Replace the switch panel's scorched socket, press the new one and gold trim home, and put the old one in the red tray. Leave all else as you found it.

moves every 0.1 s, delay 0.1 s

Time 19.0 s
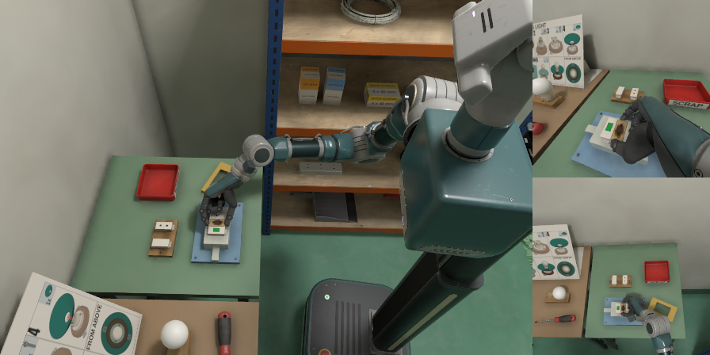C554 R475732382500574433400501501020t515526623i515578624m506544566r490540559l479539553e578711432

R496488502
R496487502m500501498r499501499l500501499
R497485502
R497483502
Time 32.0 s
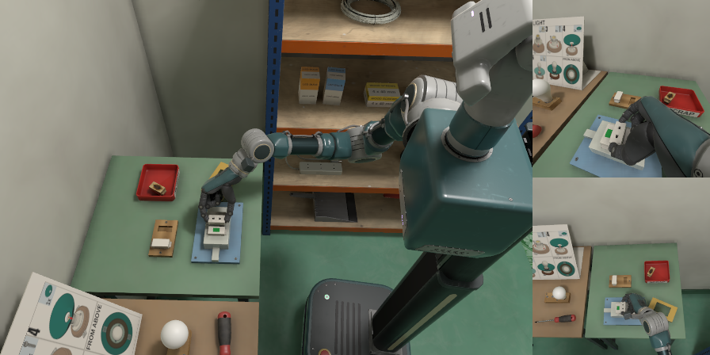C554 R474727382498579439400500503024t515520624i515573625m506545562r490544555l478542551e576711432

R501505499
R501504499
hold
hold
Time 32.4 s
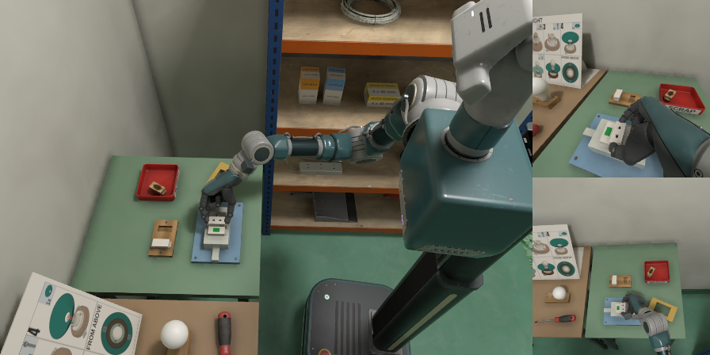C554 R474729382499579438400501503024t515520624i515573625m506545562r490544555l478542551e577711432

hold
R501505499t502518496i501481495r500499500
R501509499500500499500t503519496i502480495
R502512499500500497500t502524494i503476493
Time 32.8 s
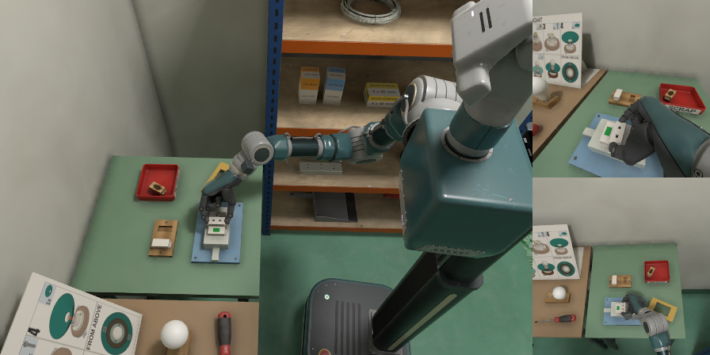C554 R473730382498579438400501503024t516520624i515573625m506545562r490544555l478542551e577711432

R502515498501500495500t502528492i504472491
R502515497501500495500t502531490i504468489
R502517497t501535488i504465487
R503517496501500501500t501539486i503461484
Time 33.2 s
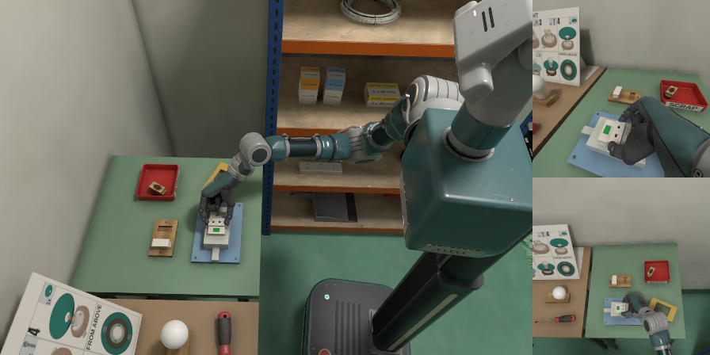C554 R473732382501578438400504503023t519520624i518573625m506545562r490543555l478542551e575711431

R504518496501500506500t501541485i504460483
R504518498501500507500
R503514496501500505500t502541484
R501512496502501499500
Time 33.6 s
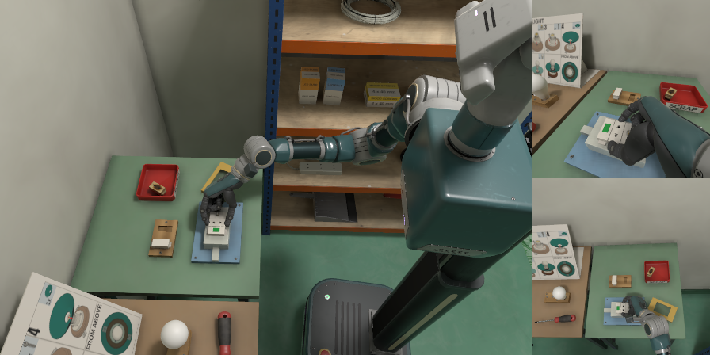C554 R474733382495578438400496503023t519521624i517573625m506545562r490543555l478542551e579712431

R501511496501501493500
hold
hold
hold
